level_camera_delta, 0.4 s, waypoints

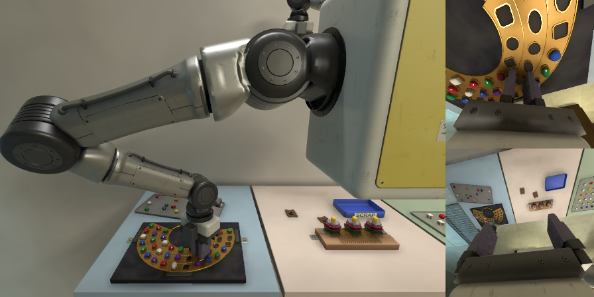R 254 -113 871, 0 100 0, 100 0 2, 94. L -57 422 534, 0 100 1, 81 1 -58, 17. Camera 456, 0 25 97, 100 -1 0

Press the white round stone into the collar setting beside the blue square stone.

R500500500 L500492500500500500511
